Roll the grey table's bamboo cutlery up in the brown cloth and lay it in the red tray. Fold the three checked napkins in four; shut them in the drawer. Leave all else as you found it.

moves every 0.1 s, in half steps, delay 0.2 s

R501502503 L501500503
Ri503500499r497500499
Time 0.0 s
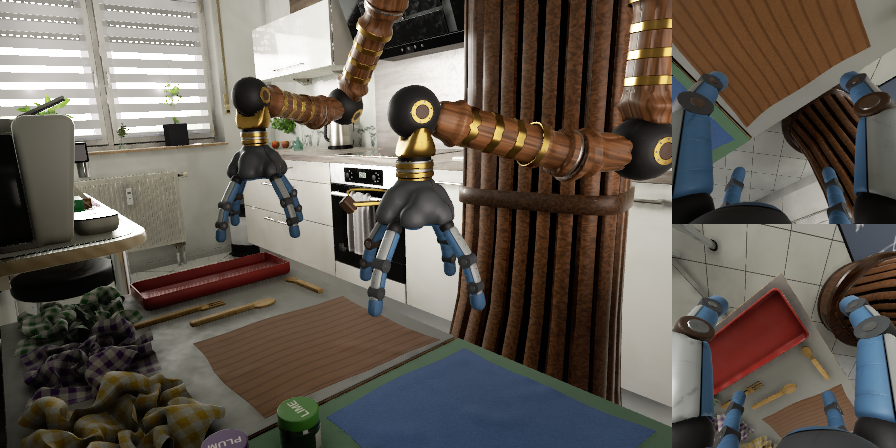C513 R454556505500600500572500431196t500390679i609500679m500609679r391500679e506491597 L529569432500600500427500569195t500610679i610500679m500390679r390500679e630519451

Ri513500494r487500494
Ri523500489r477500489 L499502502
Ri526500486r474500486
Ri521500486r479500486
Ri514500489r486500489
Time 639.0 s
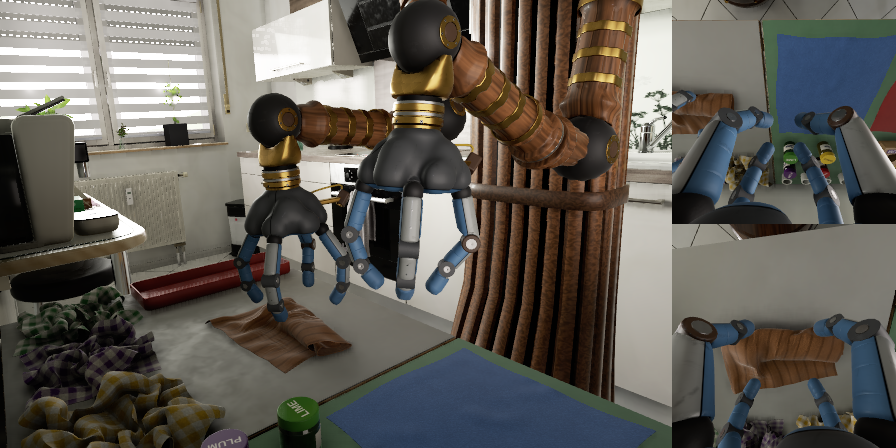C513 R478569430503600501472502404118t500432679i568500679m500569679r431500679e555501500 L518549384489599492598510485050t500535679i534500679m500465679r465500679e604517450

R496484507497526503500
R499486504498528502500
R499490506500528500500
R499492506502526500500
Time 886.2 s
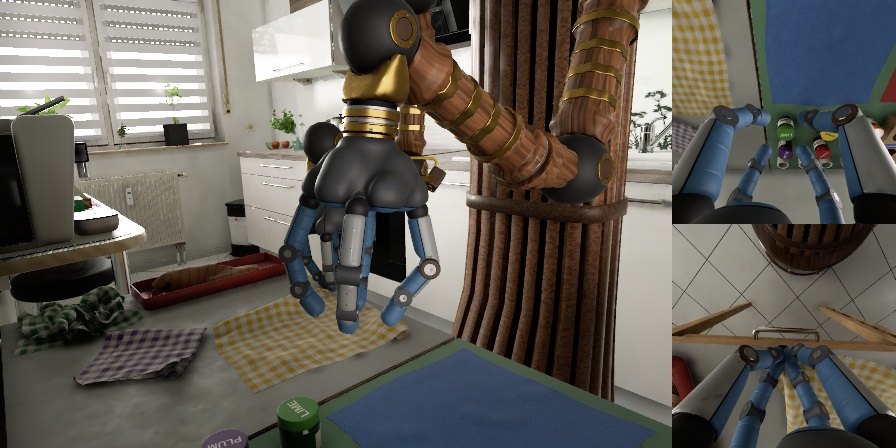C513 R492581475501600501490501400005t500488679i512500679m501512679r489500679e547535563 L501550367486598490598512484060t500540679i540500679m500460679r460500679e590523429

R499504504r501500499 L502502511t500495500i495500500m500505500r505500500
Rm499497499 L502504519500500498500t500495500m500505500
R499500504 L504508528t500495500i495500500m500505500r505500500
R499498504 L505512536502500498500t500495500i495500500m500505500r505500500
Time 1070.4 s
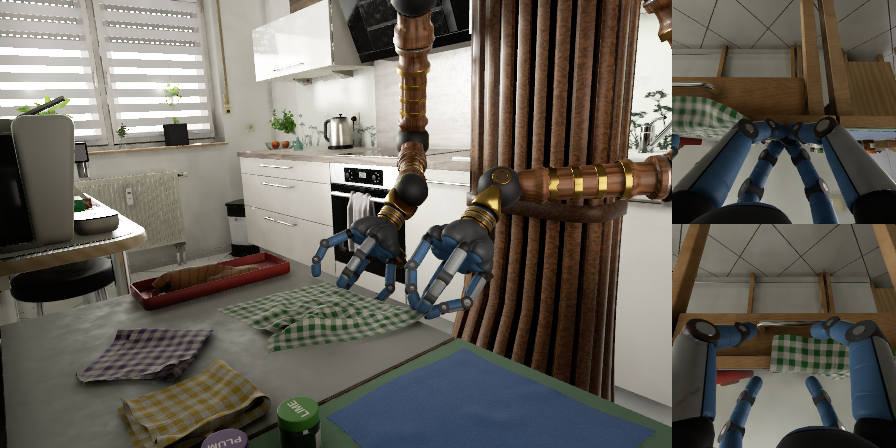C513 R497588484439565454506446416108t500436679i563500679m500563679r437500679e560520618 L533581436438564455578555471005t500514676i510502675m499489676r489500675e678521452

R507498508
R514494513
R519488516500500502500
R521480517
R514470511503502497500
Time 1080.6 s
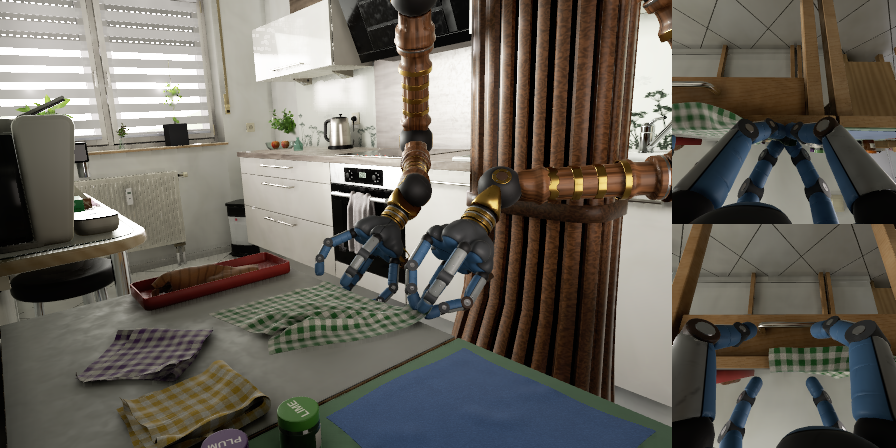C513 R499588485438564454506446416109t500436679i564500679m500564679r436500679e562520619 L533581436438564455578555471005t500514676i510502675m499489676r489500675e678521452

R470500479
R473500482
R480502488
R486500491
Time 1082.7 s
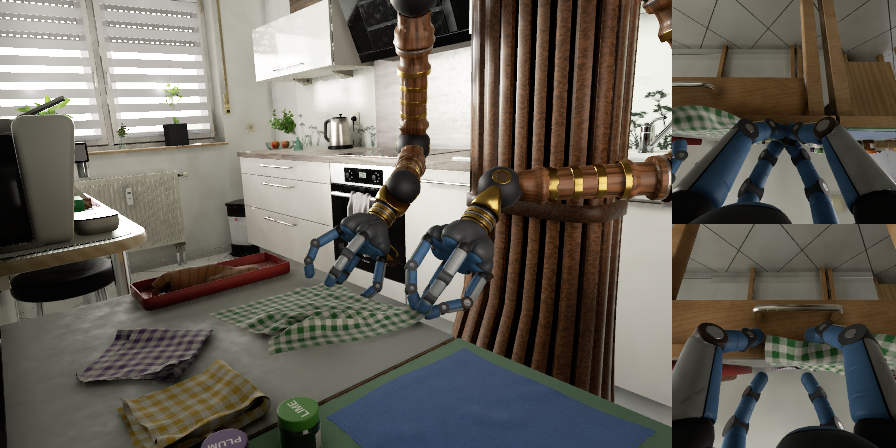C513 R492585480438564455506446416083t500449679i553500679m500552679r450500679e559523614 L532581436438564455578555471005t500514676i510502675m499489676r489500675e678521452

R507496506t500504500m500495500
R505498505t500505500m500495500r505500500
R503498505t500505500m500495500
R503500505t500502499i495500499m500497499r504500499
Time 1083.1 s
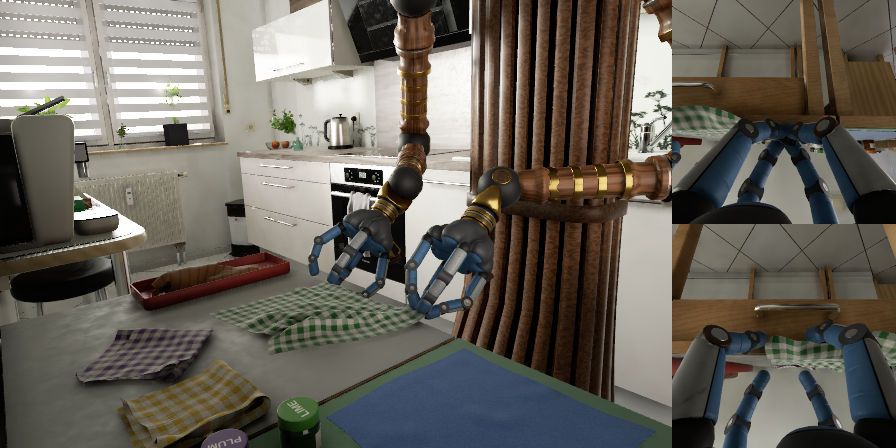C513 R494583481438564455506446416072t500454679i554500679m500546679r455500679e560522615 L532581436438564455578555471005t500514676i510502675m499489676r489500675e678521452

R505500505t500506498i486500497m500490497r511500497
Rt500510496i480500494m500484494r517500494
R503498505t500511497i482500495m500484495r516500494
R503498505t500508497i488500496m500489496r511500495
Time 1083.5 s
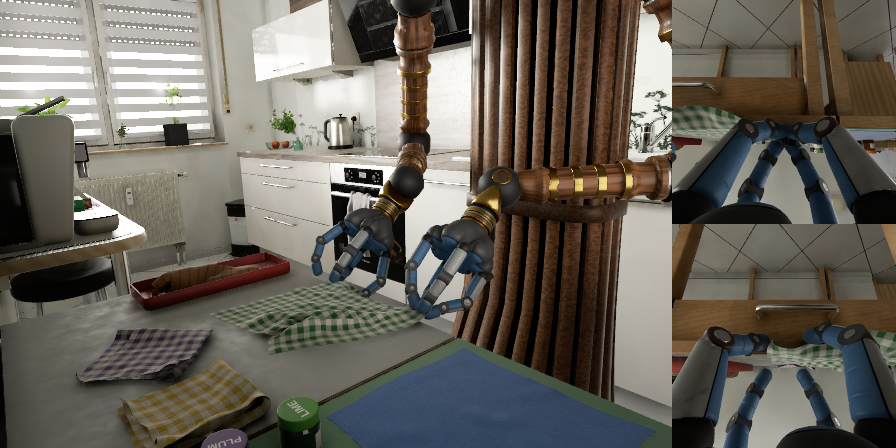C513 R494583481438564455506446416061t500460678i549500678m500540678r461500678e560522616 L532581436438564455578555471005t500514676i510502675m499489676r489500675e678521452

R503498505t500506499i493500499m500493498r507500498
R503500505t500504499i495500499m500495499r505500499
R505500505t500504500r504500500
R505500505t500503500i496500500m500496500r504500500
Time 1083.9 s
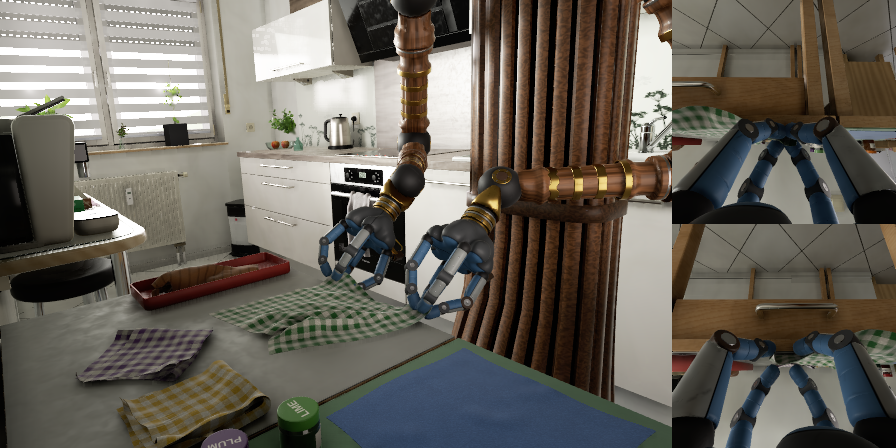C513 R495582482438564455506446416033t500472674i531500673m500524672r478500672e560521616 L533581436438564455578555471005t500514676i510502675m499489676r489500675e678521452

R503500505t500503500
R503500505t500503500i496500500m500496500r504500500
R503500505t500504499i496500499m500496499r504500499
R503500505i496500499m500496499r504500499
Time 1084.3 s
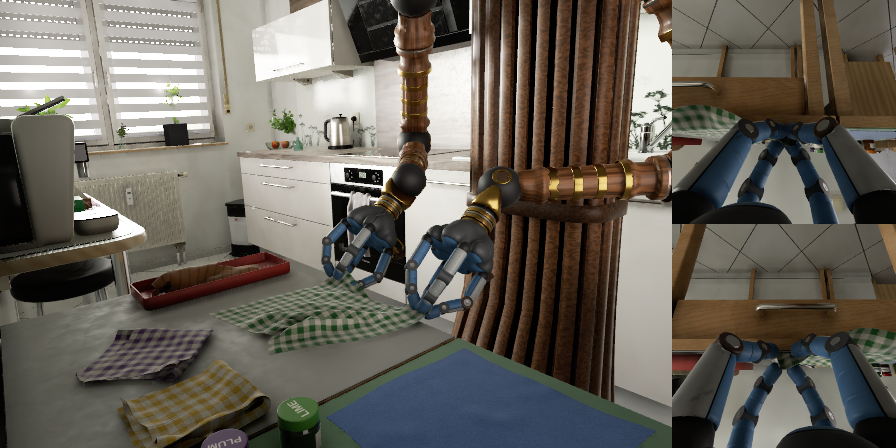C513 R496581482438564455506446416023t500476674i526500673m500519672r483500672e561521617 L533581436438564455578555471005t500514676i510502675m499489676r489500675e678521452

R505502505t500503499i497500499m500497499r503500499
R505502505t500503500i497500500m500497500
R503500505r502500500
R503500505t500502500i498500500m500498500r502500500
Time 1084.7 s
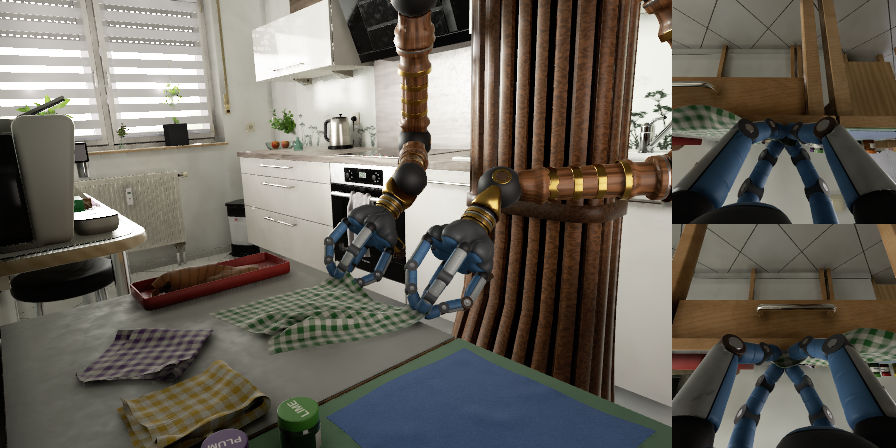C513 R496581483438564455505446416016t500480673i522500672m500515671r487500671e561521618 L532581436438564455578555471005t500514676i510502675m499489676r489500675e678521452

R503500505t500502500i497500499m500497499r503500500
R503502505t500502500
R503502505t500502500m500497499r503500499
R503502505t500502500i498500500m499497499r503500499
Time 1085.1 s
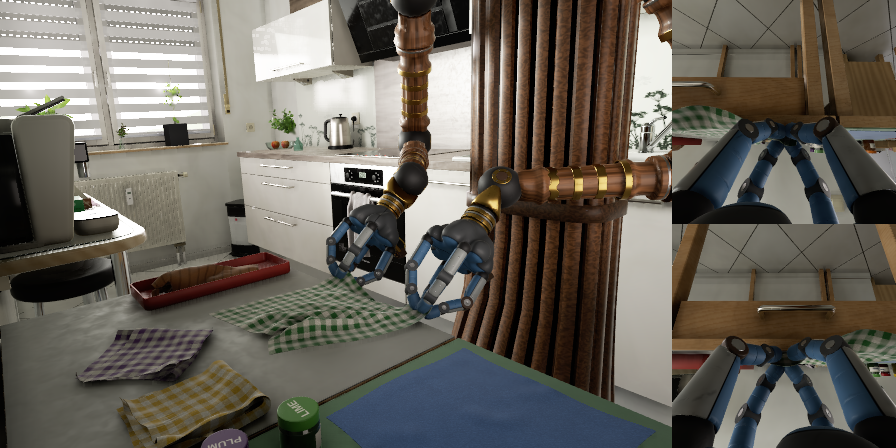C513 R497581483438564455506446416011t500483673i520500672m500513672r489500671e561520618 L532581436438564455578555471005t500514676i510502675m499489676r489500675e678521452

R503502505t500503500r504500499
R503502505i498500500m499496499
R505502505t500503499i498500500r505500498
Rt500504498i497500499m499495498
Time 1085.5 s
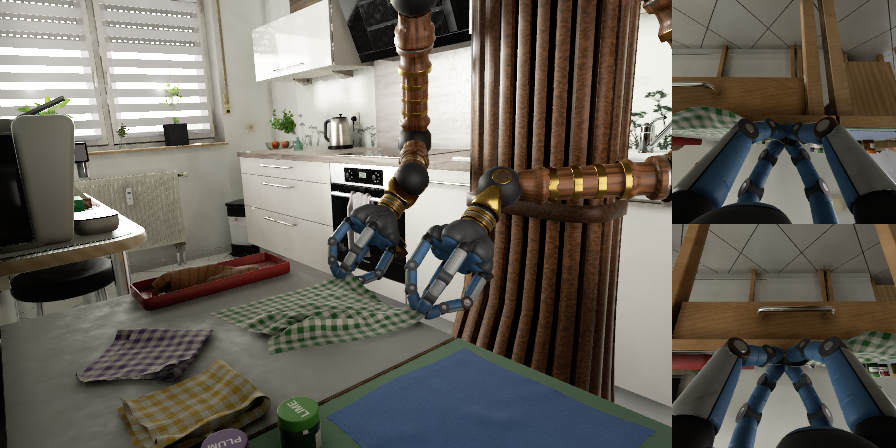C513 R498581484438564455506446416008t500485674i517500672m501512672r489500672e561520619 L533581436438564455578555471005t500514676i510502675m499489676r489500675e678521452

Rm499495498r506500497
hold
Ri497501499m499495498
hold
Rt500504498m499494497
hold
Rt500505498i496501498
Rr507500497 Le491500484
Le489500467
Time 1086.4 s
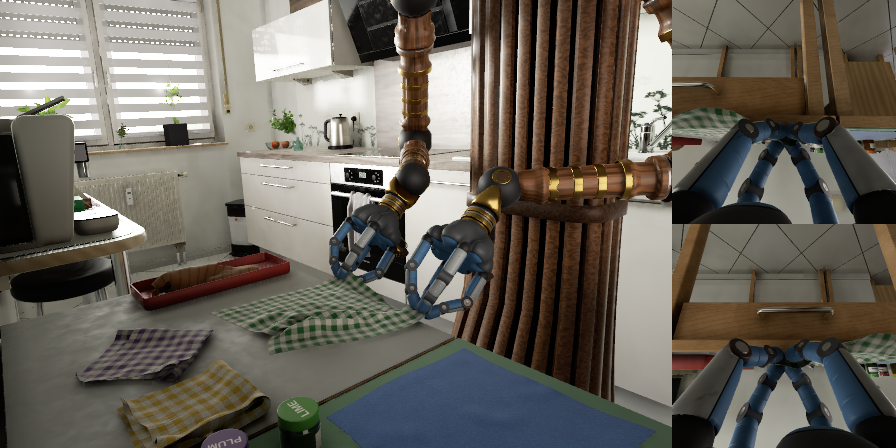C513 R498581484438564455506446416007t500485675i516499673m501511673r490500673e562520619 L533581436438564455578555471005t500514676i510502675m499489676r489500675e678521452

Rm499493497 Le487500463
Le487500463
Rt500505497r508499496 Le486498462
Rt500506497i495501498 Le486498462
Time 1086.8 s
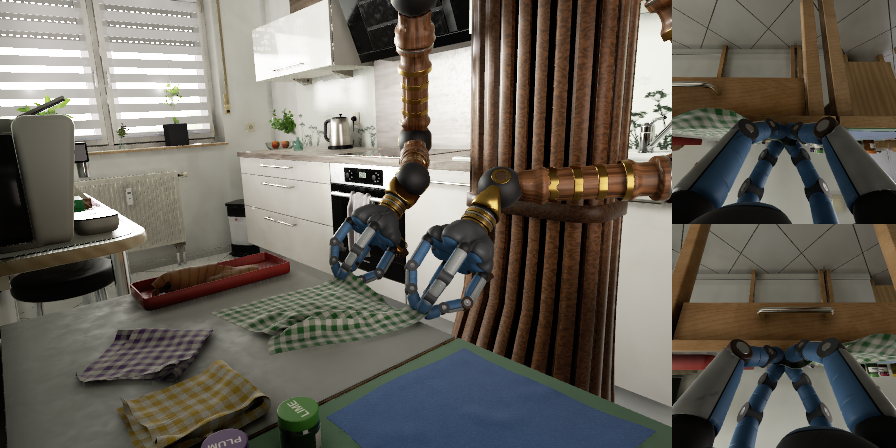C513 R498581484438564455506446416007t500485675i516499673m501511674r490501673e562520619 L533581436438564454578555471005t500514676i510502675m499489676r489500675e676521445

Le485498464
Le483498464
Rm499492496 Le484496462
Le483496464
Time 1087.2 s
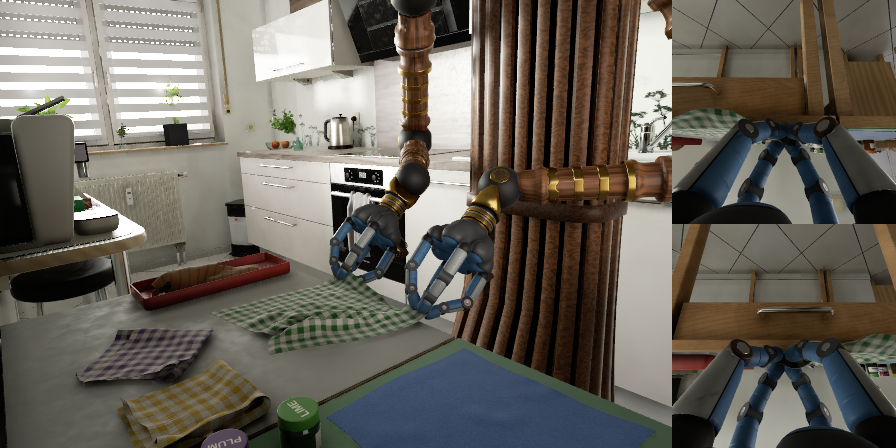C513 R498581484438564455506446416007t500485675i516499673m501511674r490500674e562520619 L533581436438564455578555471005t500514676i510502675m499489676r489500675e674520439

Le483496464
Rt500507497i495501497r509500495 Le483496466
R502502502e476508489
Ri494501497e459506491
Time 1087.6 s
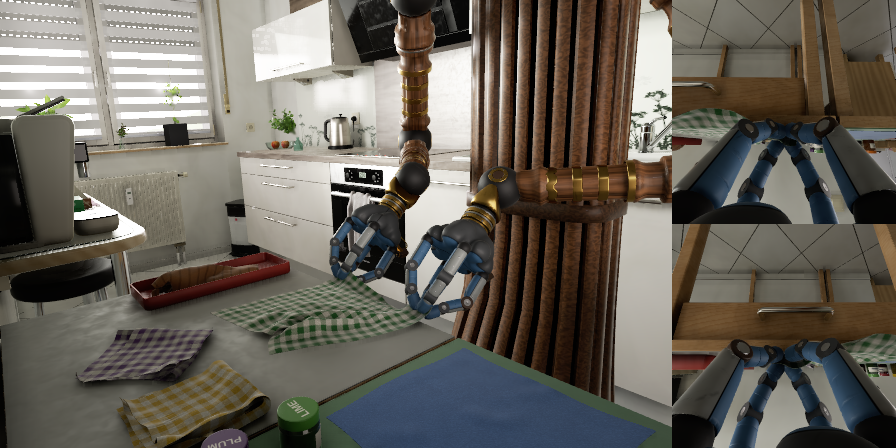C513 R498581484438564455506446416006t500485676i516499673m501511674r490500674e562520619 L533581436438564455578555471005t500514676i510502675m499489676r489500675e671519431

Re457506491
Rt500507496m499491495r510499495e459508489
Re457508489
Re457506489
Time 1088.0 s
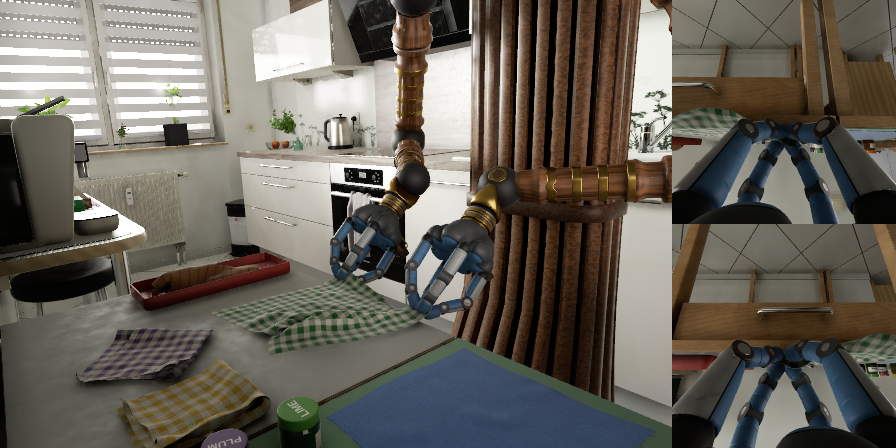C513 R498581484438564454506446416006t500486676i516499674m501511674r490501674e555519620 L532581436438564454578555471005t500514676i510502675m499489676r489500675e670519428

Ri493501497e458504487
Re458504485
Re458504485
Re458506485
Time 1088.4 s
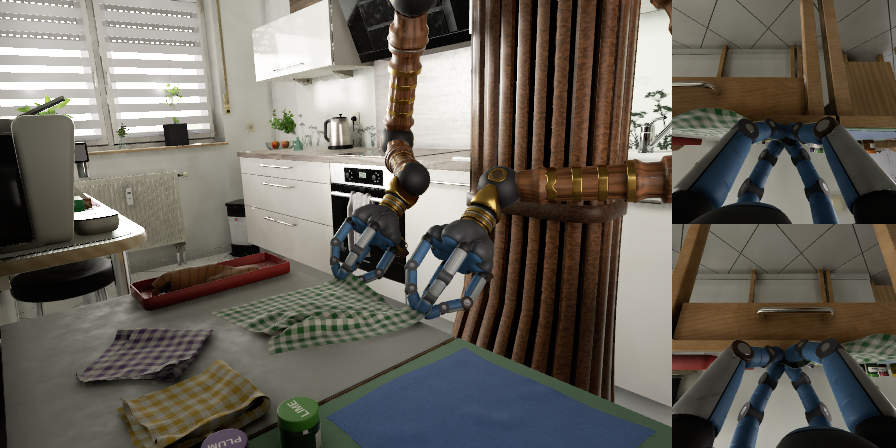C513 R498581484438564454506446416006t500486676i516499674m501511674r490501675e546519621 L532581436438564454578555471005t500514676i510502675m499489676r489500675e670519428

Re459504483
Re459504483
Re459502481
Re459502481
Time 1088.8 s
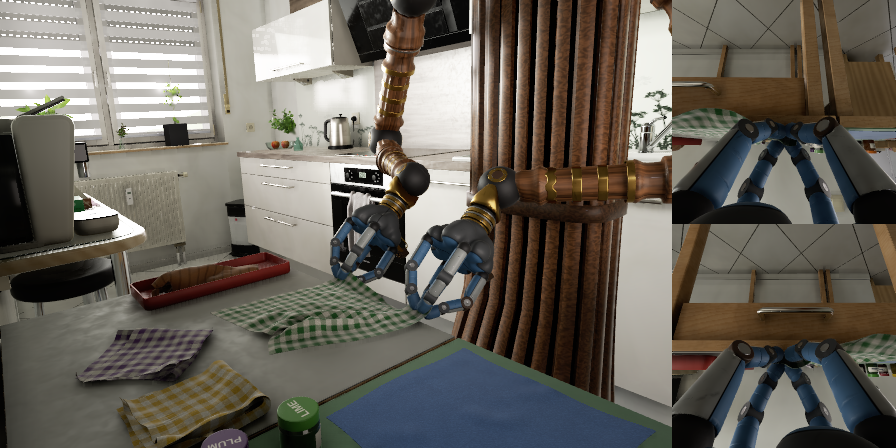C513 R498581484438564454506446416006t500486676i516499674m500511675r490501675e537518620 L532581436438564454578555471005t500514676i510502675m499489676r489500675e670519428

Re461502482
R500496502e471504482 L500496502500500498500
R496488499502500498500 L500486500503500497500
R495478497503500495500 L498476498503500495500
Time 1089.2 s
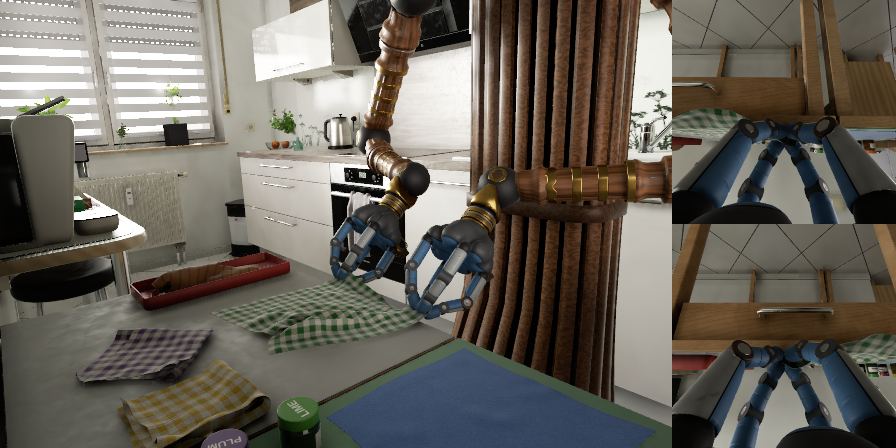C513 R498581484438564455506446416006t500486676i516499674m500511675r490501675e528517619 L532581436438564454578555471005t500514676i510502675m499489676r489500675e670519428

R493468494506500493500 L495468495504500493500e490500490
R489460494506500491500 L493460494506500491500
R488456491506500491500 L492454490506500491500
R488452491506500493500e496518469 L492450488504500493500
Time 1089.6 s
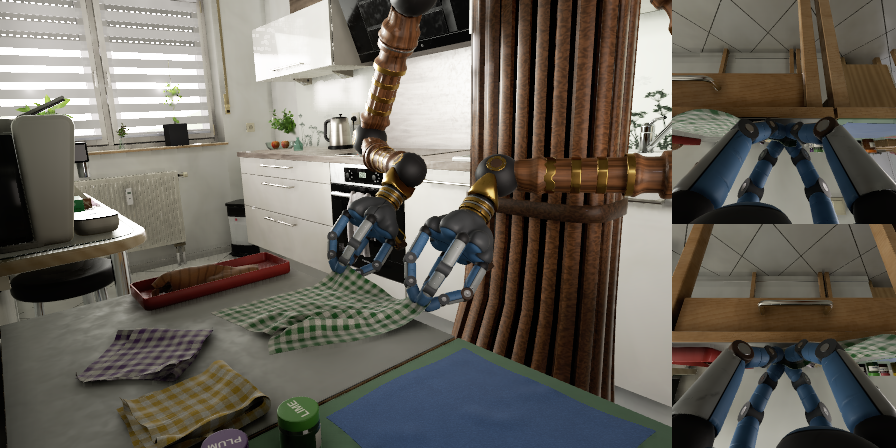C513 R497576483440567456504448415006t500486676i516499674m500511675r490501675e526517618 L532576435441568456581552472005t500514676i510502675m499489676r489500675e669519427

R488452489506500493500e495518464 L492450488504500493500
R488452487506500493500e502522460 L488452487506500493500
R488452487503500495500e508526455 L489452485505500495500
R486452489503500495500e508528453 L489452485503500495500
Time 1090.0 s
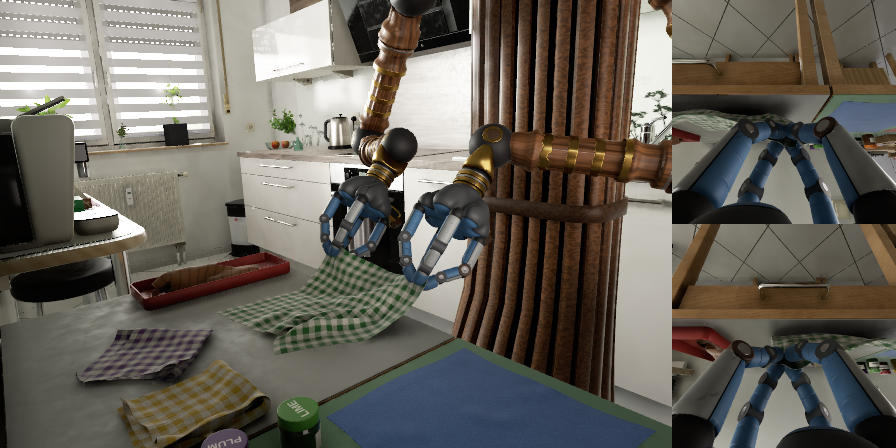C513 R494564480446574460500452412006t500486676i516499674m500511675r490501675e525519613 L530564432446574460584548474005t500514676i510502675m498488676r489500675e666520428

R486452489505502495500e512528445 L489452485504500493500
R486452489505502495500e515528440 L488452487504500493500
R488452489503500495500e516530436 L488452487503498495500
R488452489503500495500e519532430 L488452487503498497500
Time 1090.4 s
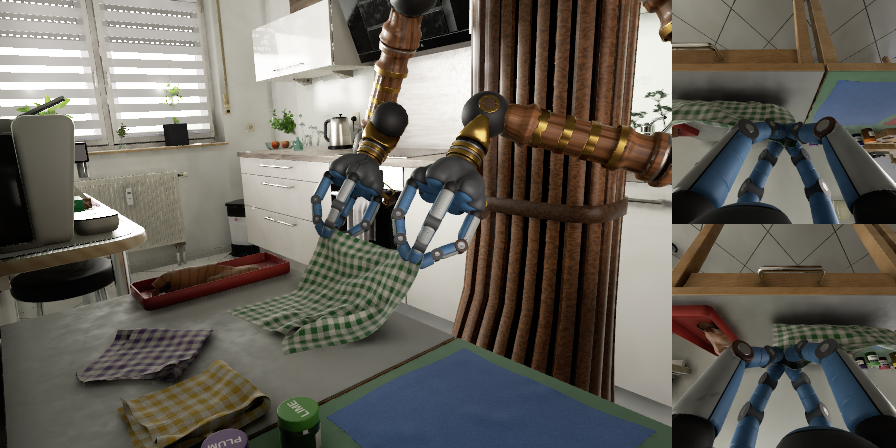C513 R492555477449577462498455411006t500486676i516499674m500511675r490501675e526522608 L528554429449578463586545476005t500514676i510502675m498488676r489500675e662522429

R486452489503502497500e522532423 L489452485501500496500
R488452487503502497500 L489452485501500494500
R488454487505500497500 L488452487503500495500
R488452489505500497500 L490452488503500495500
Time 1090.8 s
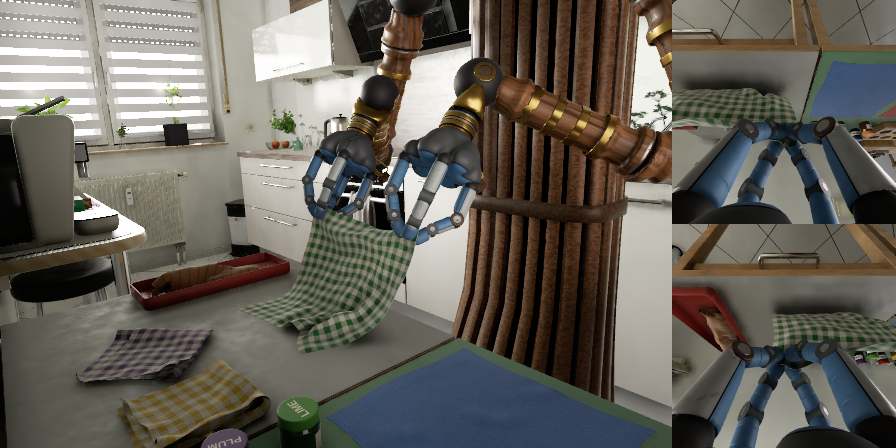C513 R489544474453581465496458409006t500486676i516499674m500511675r490501675e529527597 L525543425452581465588542477005t500514676i510502675m498488676r489500675e654526433

R490452490503500497500 L490450488501498496500e432522543
R491452492503502497500 L490450490501498496500e426520548
R491452492503502497500 L491452492503500495500
R493452492503500497500 L495450495
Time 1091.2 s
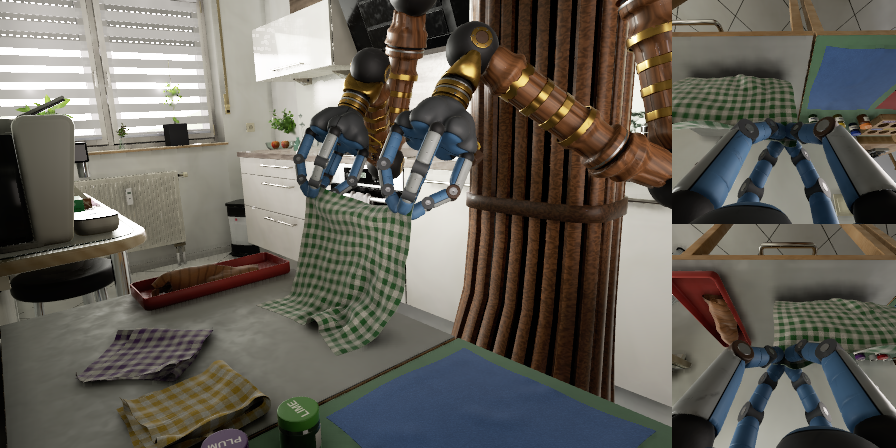C513 R486532471456583467495461408006t500486676i516499674m500511675r490501675e535532581 L523532421455583467589539478005t500514676i510502675m498488676r489500675e641531441

R495452495 L497450495501498496500
R498460498502502498500 L497460497
R498472502 L498472502
R498478500e543494421 L497474497e433496565
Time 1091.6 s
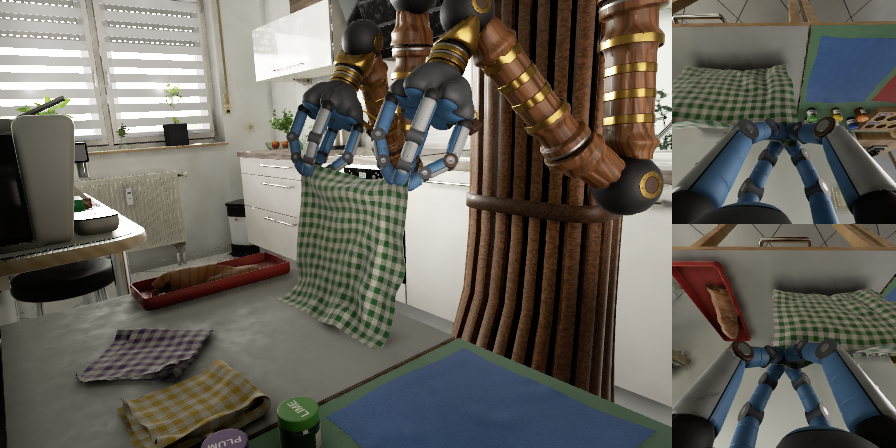C513 R485521469458585468494463407006t500486676i516499674m500511675r490501675e545535561 L522521419458586470590537479005t500514676i510502675m498488676r489500675e624535456

R500482500e552490419 L498478498500500498500e424492590
R500482500500500500500e565484414 L499484504e421482612
R502486502502500498500e572480411 L501488504498498498500e422472616
R503494505e553482436 L503494507e444478580
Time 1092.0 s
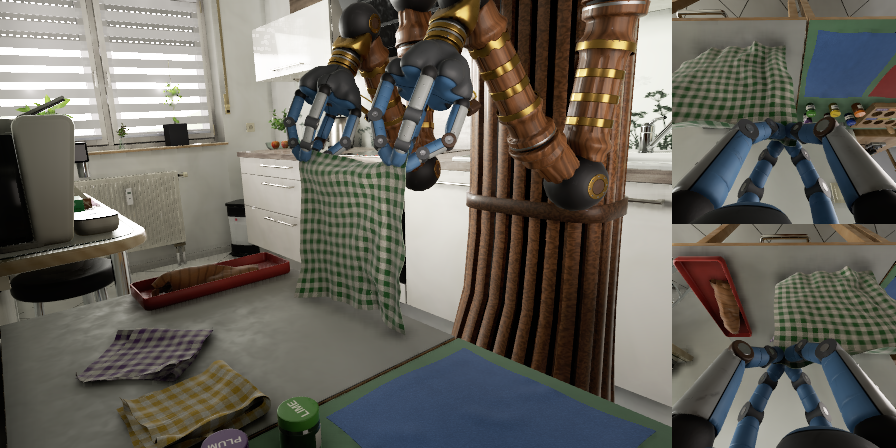C513 R484515468459586469493464407006t500486676i516499674m500511675r490501675e556533543 L521514418459586471591536479005t500514676i510502675m498488676r489500675e606533477

Re526490465
hold
hold
hold
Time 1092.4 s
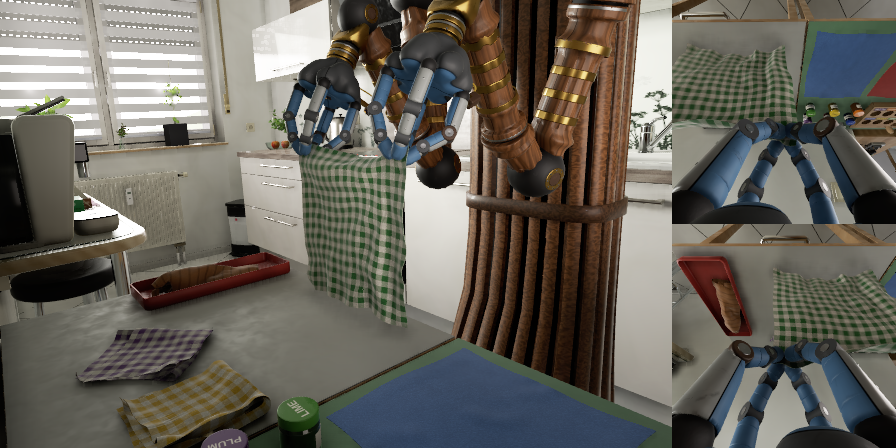C513 R484513468460587470493465407006t500486676i516499674m500511675r490501675e562532537 L521513418460587471591536479005t500514676i510502675m498488676r489500675e601531487

hold
hold
R503504507 L503502507
hold
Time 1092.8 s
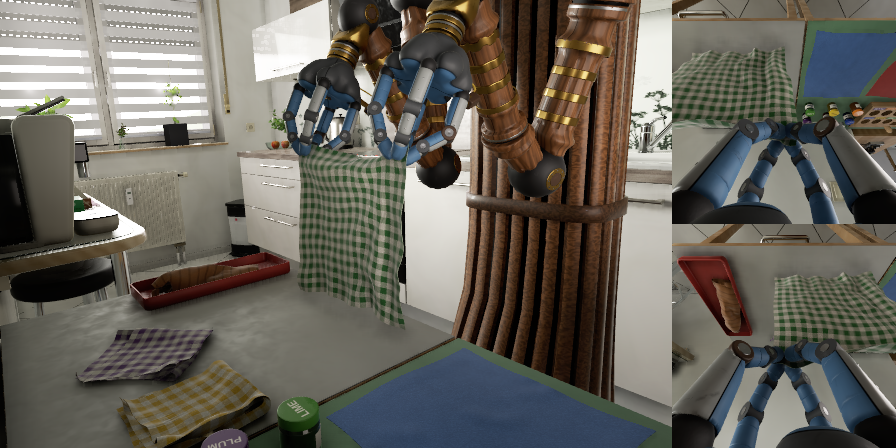C513 R484513468460587470493465407006t500486676i516499674m500511675r490501675e562532537 L521513418460586470591535480005t500514676i510502675m498488676r489500675e601531486

L501504504
hold
hold
hold
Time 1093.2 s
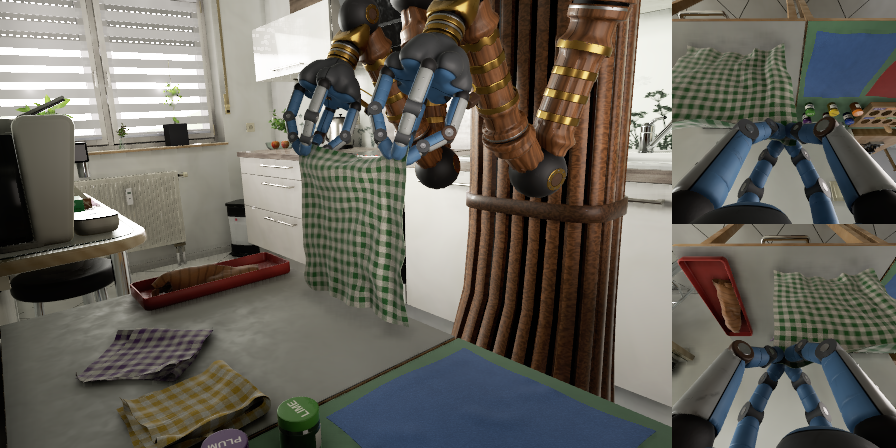C513 R484513468460587470493465407006t500486676i516499674m500511675r490501675e562532538 L521513418460586470591536480005t500514676i510502675m498488676r489500675e602531486

hold
hold
hold
hold
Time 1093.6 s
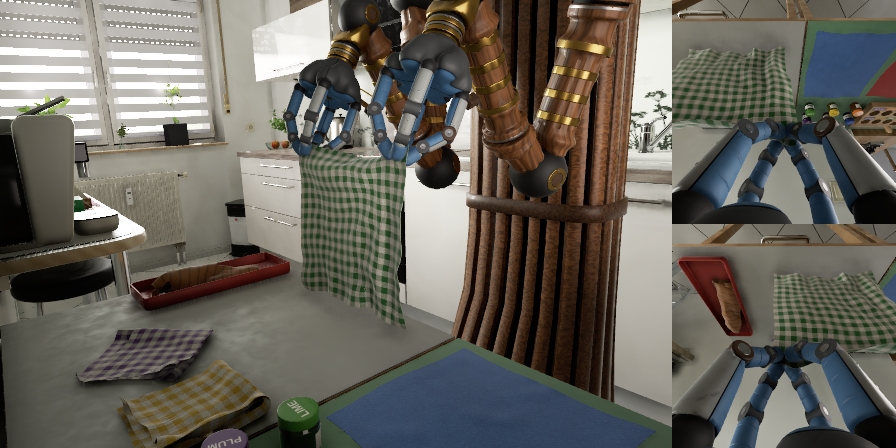C513 R484513468460587470493465407006t500486676i516499674m500511675r490501675e562532537 L521513418460586470591535480005t500514676i510502675m498488676r489500675e602531486

hold
hold
hold
hold
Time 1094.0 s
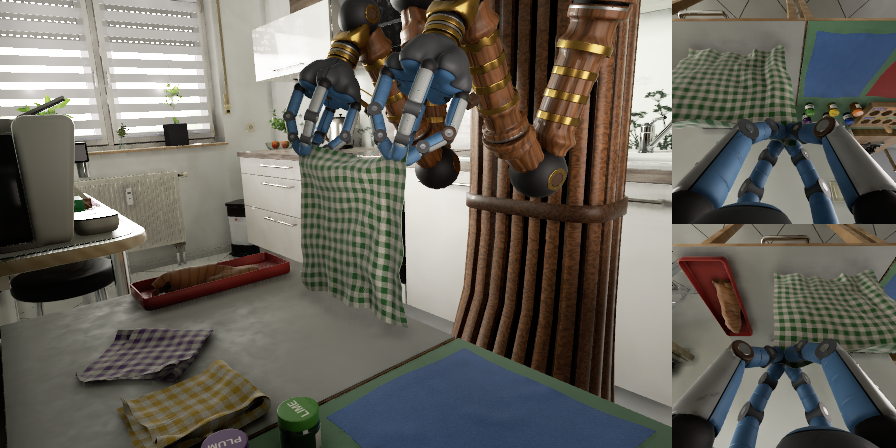C513 R484513468460587470493465407006t500486676i516499674m500511675r490501675e562532537 L521513418460586470591535480005t500514676i510502675m498488676r489500675e602531486

hold
R498506502 L498504502
R492510498 L494508499
R487512493 L489512496
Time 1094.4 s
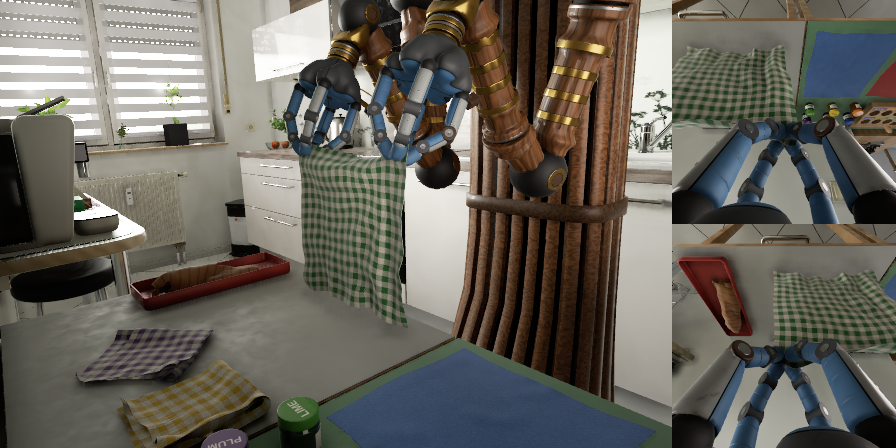C513 R484513468460587470493465407006t500486676i516499674m500511675r490501675e562532537 L521513418460586470591535480005t500514676i510502675m498488676r489500675e602531486

R484516490 L484516490
R482520490498500500500 L480518488500500500500
R478522489 L478520487
R476524489500500498500 L478522487502500498500
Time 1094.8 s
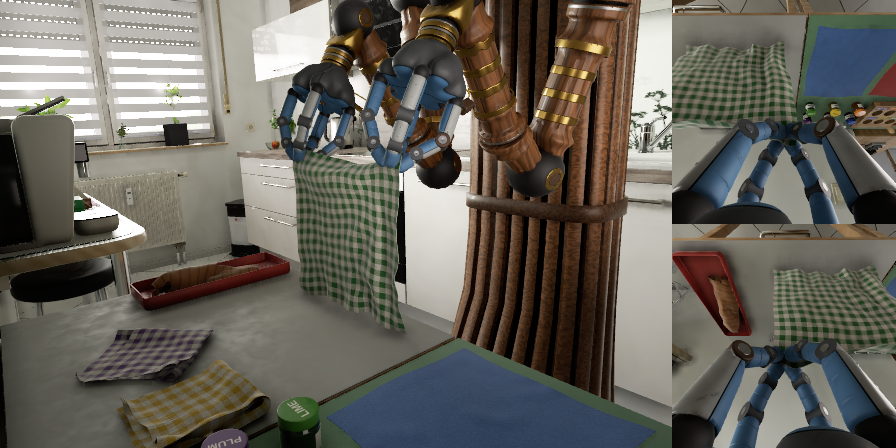C513 R480516465460587470493465407006t500486676i516499674m500511675r490501675e562532536 L517516415460587470591535480005t500514676i510502675m498488676r489500675e600530486

R478522487503500497500 L480524488503500497500e454484513
R480524488503500495500 L480524488503500495500
R480526488503500495500 L478524487503500497500
R480526488503500497500e510482451 L480524488503500497500
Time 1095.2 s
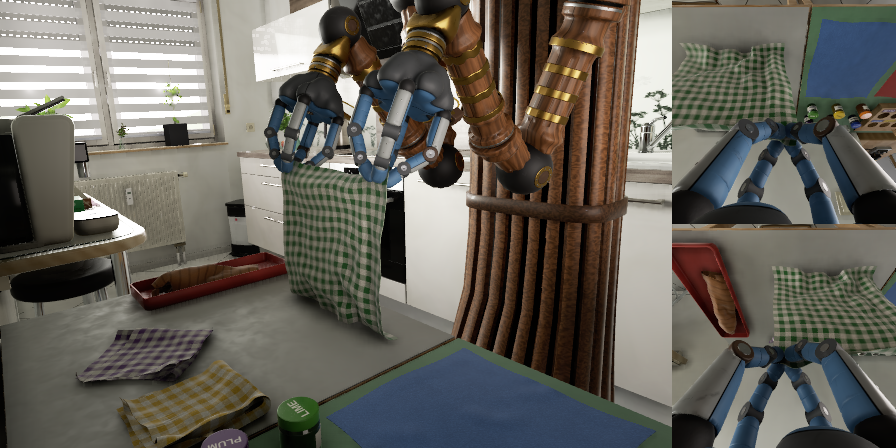C513 R475521461463588472492467406006t500486676i516499674m500511675r490501675e563530530 L512521412463589473592533480005t500514676i510502675m498488676r489500675e593528489

R480526488503500497500e508482453 L480524490503500495500
R480526488503500497500 L480526488503500495500
R480526488503500495500 L480526488503500497500
R480526488503500495500 L480524488503500497500
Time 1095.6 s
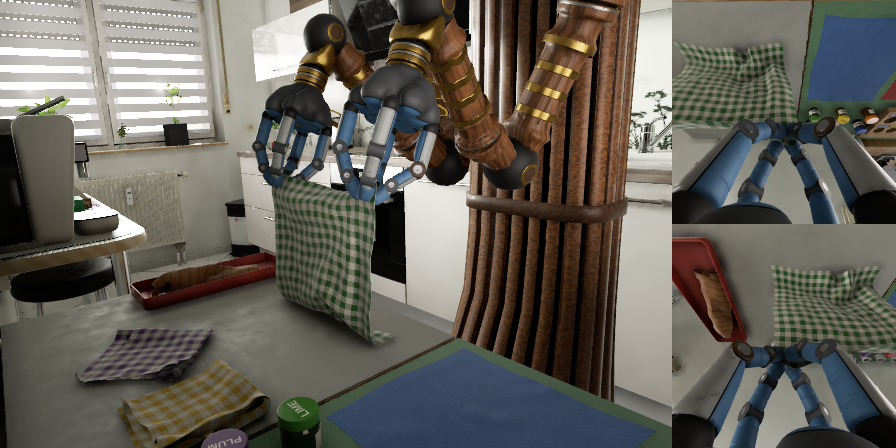C513 R471526458466590474491469405006t500486676i516499674m500511675r490501675e564528524 L508526408466591475593530481005t500514676i510502675m498488676r489500675e589527489

R480526488503502495500 L480524488503500495500e464488484
R480524488503500495500 L478524489503500495500e471494471
R480524490505500495500 L478526487503500495500e477496464
R480526490505500495500 L480526488503500495500e475494466
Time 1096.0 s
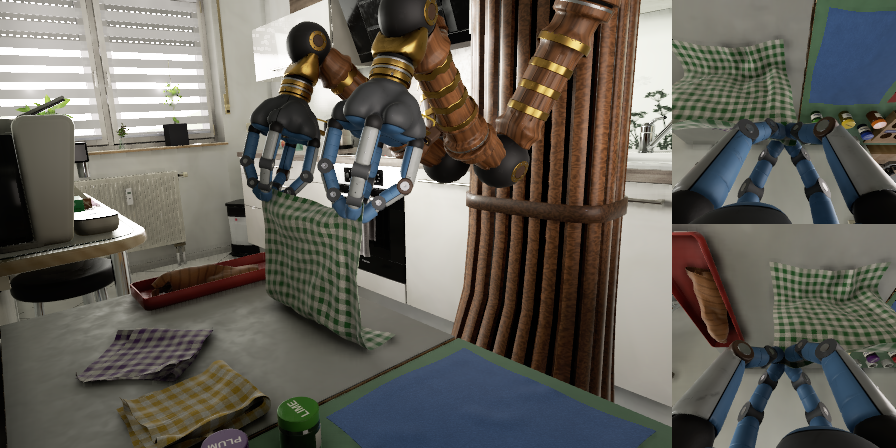C513 R466532455470593477489473404006t500486676i516499674m500511675r490501675e563525518 L503532405469593478595527482005t500514676i510502675m498488676r489500676e583525488

R480526488503500495500 L480524488503500495500e469490475
R480526488503500495500 L480524488503500495500e469490475
R478526487503500495500 L480524488505500495500e472490469
R478524487503500495500 L480524488505500495500e475492466
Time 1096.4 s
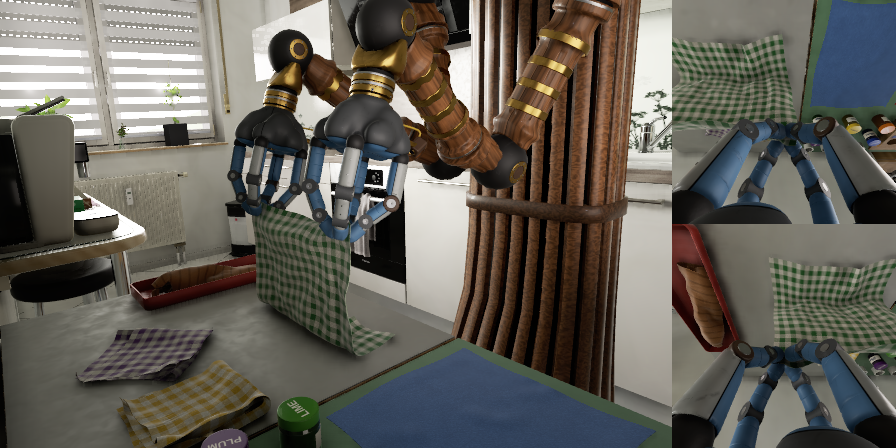C513 R461538451475595481488477403006t500486676i516499674m500511675r490501675e560522509 L498538401475595481596522483005t500514676i510502675m498488676r489500676e579524481

R482524488503500497500 L480524488503500497500e476492466
R484522488503500497500 L482522490503500497500e475490472
R485520493503500497500 L485518493503500497500e474488476
R489516496503500497500 L489514494
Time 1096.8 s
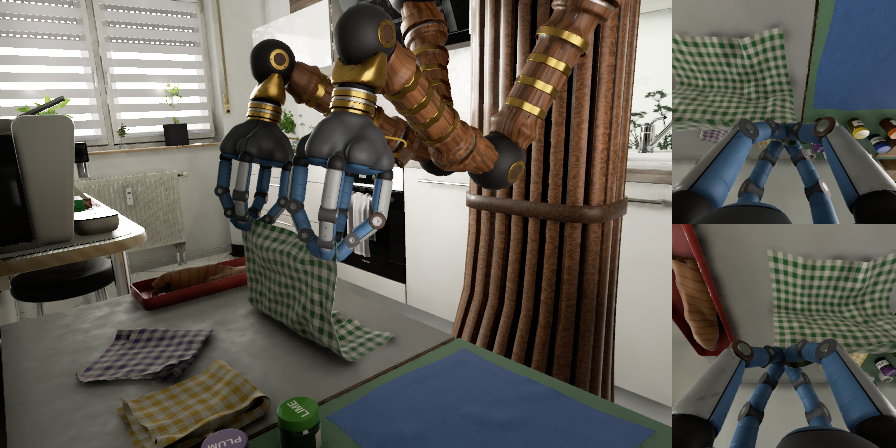C513 R457543448478596483488480403006t500486676i516499674m500511675r490501675e558519505 L494543398479596484597519484005t500514676i510502675m498488676r489500676e577523476

R493510496 L493512496500500498500
R498504500
hold
R501502504
